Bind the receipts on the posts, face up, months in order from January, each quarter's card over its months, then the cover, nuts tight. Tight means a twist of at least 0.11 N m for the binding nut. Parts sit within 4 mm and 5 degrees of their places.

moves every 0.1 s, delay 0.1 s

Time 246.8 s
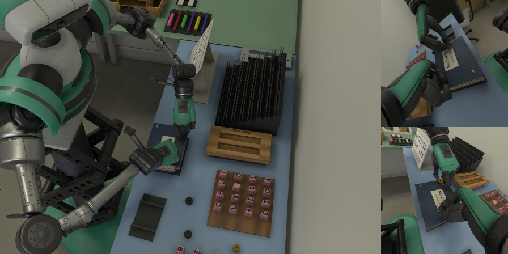C552 R478776436477591534582500557000t516543624i523550625m505545621r490543556l478542551e414721343 L494780464501600501511499599009t519471606i518437607m506457569r490460561l478460556e457736559

L500501500499474501500t499503500i500498500
L500501501500452500500t498503500e475508513
L499500500500443500500i500498500
L499500500499441499500
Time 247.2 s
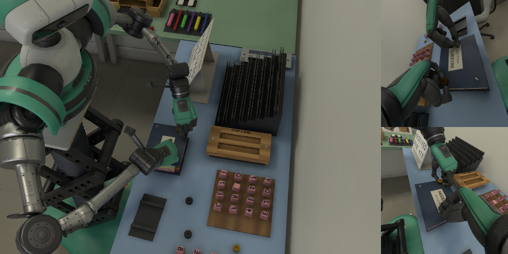C552 R478776436477591534582500557000t516543624i523550625m505545621r490543556l478542551e414721343 L494780464499600501458499591013t517474606i518435607m506457570r490460562l478460556e450739562

L500500499499439499500t500501500i499499500
L500500500500437499500t500498501i499502501m500500505r500500504l500501504
L500499500500436499500t500496501i500504501
L499499500500440499500
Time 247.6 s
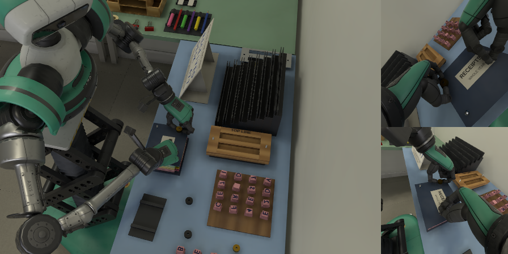C552 R478776436477591534582500557000t516543624i523550625m505545621r490543556l478542551e414721343 L494780465499600500404500526011t517473607i518437608m506457573r490460565l478461559e441753549

L499500499501461499500t500499500i500501500
Lt501496498i500502498m500500499r500500499l501500499
Lt501494497i501505497m500500497r500500497l501500497
Lt501496498i501503498
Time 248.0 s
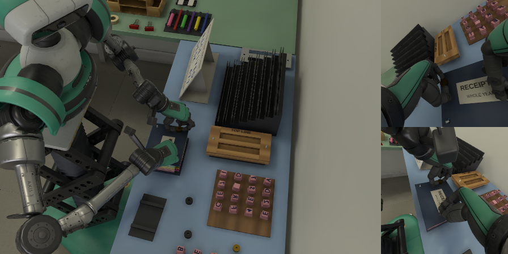C552 R478776436477591534582500557000t516543624i523550625m505545621r490543556l478542551e414721343 L493780465500600500400500493008t517471606i518439607m506457573r490460565l479461559e439758539

L501499500500504500500m500500497r500500497l501500497
L502500499500524501500i500503499m500500497r500500497l501499497
L502500498501547501500t500496498m500500497r500500497e511475546
L502500498501560500500i501505498m500500497r500500497l500500498
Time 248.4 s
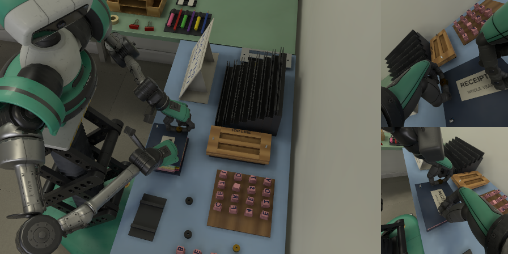C552 R478776436477591534582500557000t516543624i523550625m505545621r490543556l478542551e414721343 L493780464500600501403500525007t518470606i518438607m506457569r490460561l479460555e441754548

L502500498500563501500t499495498m500500497r500500497l500500498
L502500498499562501500m500500497l500500498
L502500498499561501500t500497498i501504498
L502500498499560501500t500499499i500502499m500500501r500500501l500500501
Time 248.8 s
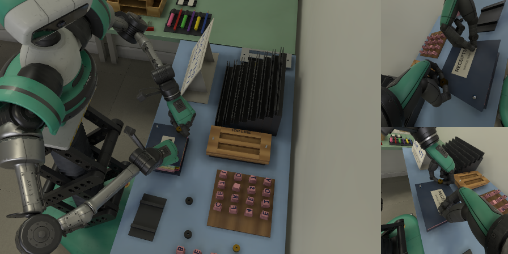C552 R478776436477591534582500557000t516543624i523550625m505544621r490543556l478542551e414721343 L493780464500600502457499590007t518469606i518438607m506457565r491460558l479460553e450739562

L502500498499558501500t500501500i500499500
L502500498499541501500
Lt499502500i500498500
L501500500499486501500t499503500i500498500
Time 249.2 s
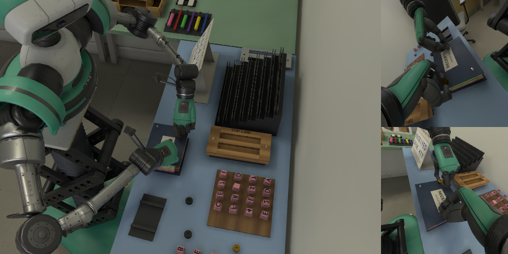C552 R478776436477591534582500557000t516543624i524550625m505544621r490543556l478542551e414721343 L494780464501600501512499599009t519471606i518437607m506457567r491460559l479460554e458735559

L501501500500459500500i499498500e480506513
L499500500500444500500t499503500
L498500500499441500500i500499500
L499500500499440499500i500499500
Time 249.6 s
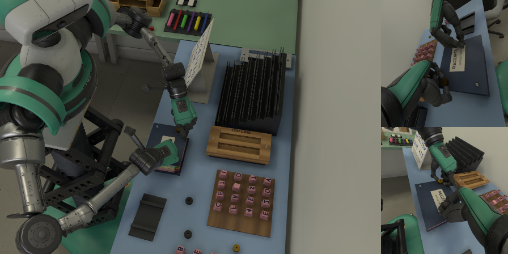C552 R478776436477591534582500557000t516543624i524550625m505545621r490543556l478542551e414721343 L494780464499600501447499585013t518474606i518435607m506457567r491460559l479460554e449739562

L500500500500438499500t499500501i500499501m500500504r500500503l500500502
L500500500500437499500t500496501i500504501m500500507r499500507l500501506
L500500500500437499500
L499500500500452499500
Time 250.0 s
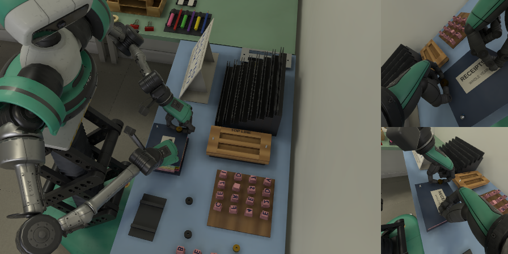C552 R478776436477591534582500557000t516543624i524550625m505545621r490543556l478542551e414721343 L494780465500600499401500514010t517473607i518437608m506457573r490460565l478461559e442754546

L499500499501476500500t500498499i500501499r500499500
L501501499502508500500t501495497i501503497m500500497r500500497l501499498
L502501499502538500500t501493497i501505497
L501500499501557500500m500500497r500500497l501499497
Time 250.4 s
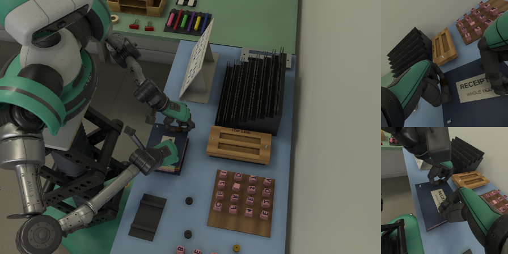C552 R478776436477591534582500557000t516543624i524550625m505545621r490543556l478542551e414721343 L493780464500600501401500516007t518470606i518439606m507457571r490460564l479461558e441754546

L501500500500563501500t500493497i501506498m500500497r500500497l501500497
L502500500500563501500i501507498m500500497r500500497
L502500500500561501500m500500497r500500497l500500498
L502500499499560501500t499497499i501504499m500500499r500500499
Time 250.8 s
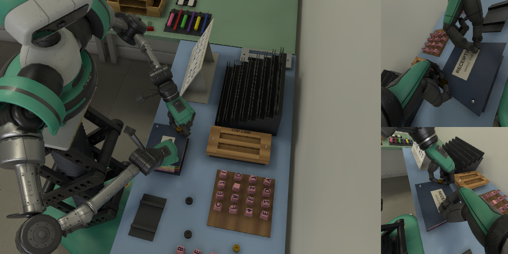C552 R478776436477591534582500557000t516543624i524550625m505545621r490543556l478542551e414721343 L493780464500600502450498586007t519469606i518438607m507457568r490460560l479460555e449740561

L503500499499559501500t499500500i500500499m500500502r500500502l500500501
L503500499499549501500t499501500i500499500r500500502
L503500499499528501500t499502500i500498499
L503500500499499500500t498503501i500498500
